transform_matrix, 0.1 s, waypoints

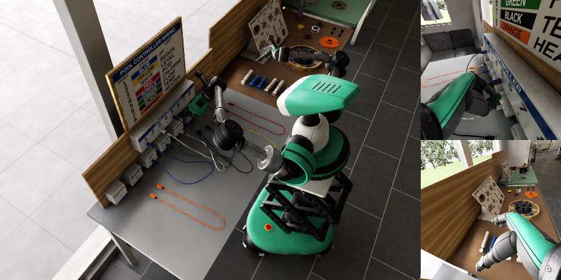R 495 -399 264, 70 1 -71, 1 -100 0, 96, tips 15 -12 123, 21 106 124, 4 106 125, -13 107 122, -28 104 102. L 640 143 212, 54 1 -84, 1 -100 0, 2, tips 16 -36 124, 16 -61 125, 7 -45 64, -11 -43 57, -22 -42 51. Base. Camera -14 975 1353, 32 -52 -79, -85 -53 0
right matrix: 0.710 0.005 0.704 0.495 0.001 -1.000 0.006 -0.399 0.704 -0.003 -0.710 0.264; gripper: 0.096; thumb: 0.015 -0.012 0.123; index: 0.021 0.106 0.124; middle: 0.004 0.106 0.125; ring: -0.013 0.107 0.122; little: -0.028 0.104 0.102
left matrix: 0.842 0.014 0.540 0.640 0.013 -1.000 0.007 0.143 0.540 0.001 -0.842 0.212; gripper: 0.002; thumb: 0.016 -0.036 0.124; index: 0.016 -0.061 0.125; middle: 0.007 -0.045 0.064; ring: -0.011 -0.043 0.057; little: -0.022 -0.042 0.051
base: 0.000 0.000 0.000

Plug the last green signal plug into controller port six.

right matrix: 0.713 0.002 0.702 0.494 0.000 -1.000 0.003 -0.400 0.702 -0.002 -0.713 0.264
left matrix: 0.843 0.023 0.538 0.649 0.018 -1.000 0.014 0.142 0.538 -0.002 -0.843 0.212; gripper: 0.000; thumb: 0.017 -0.042 0.122; index: 0.017 -0.054 0.123; ring: -0.010 -0.043 0.057; little: -0.021 -0.041 0.052
base: 0.000 0.000 0.001
